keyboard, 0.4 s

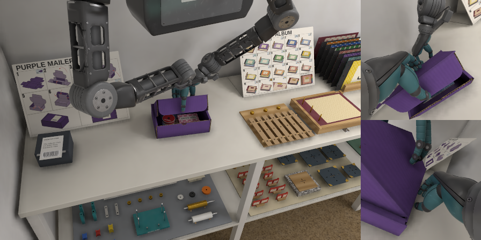R 37 864 1098, -12 96 -24, -96 -17 -20, 26, tips 15 27 124, 21 67 126, 4 68 125, -12 68 122. L 26 773 989, 1 100 -8, 12 -8 -99, 77, tips 15 0 124, 21 -92 125, 4 -92 125, -12 -93 122. Base. Camera 908, 2 66 75, 100 -3 0

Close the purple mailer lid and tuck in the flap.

L> f10 w1 i3 x4 thumb 0 -3 0
